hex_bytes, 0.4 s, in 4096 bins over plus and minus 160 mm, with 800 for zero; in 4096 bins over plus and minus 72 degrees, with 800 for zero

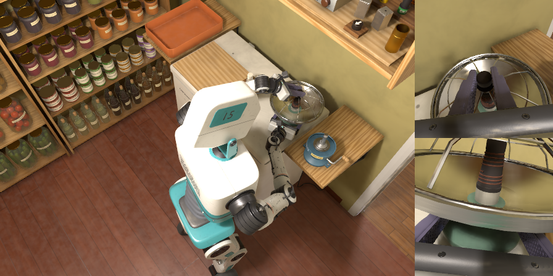R 406 1554 1113, 50 20 84, 86 -1 -51, 110. L 417 1398 1126, 79 56 27, 32 0 -95, 26. Base. Camera 1582, -2 85 53, 100 2 0

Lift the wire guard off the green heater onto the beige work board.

80180E8008017FB809240957801723800800800FFF800800800
